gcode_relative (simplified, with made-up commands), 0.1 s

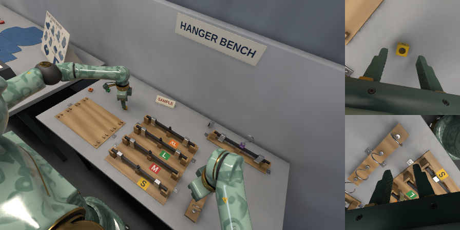R 375 -400 211, 0 0 -100, -87 50 0, 36. L 617 180 47, 0 0 -100, 83 55 0, 50. Base. Camera 171 -332 751, 60 26 -76, 54 -83 14

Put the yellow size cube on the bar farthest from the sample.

T2 G91 G1 X-0.3 Y-0.3 Z-8.9
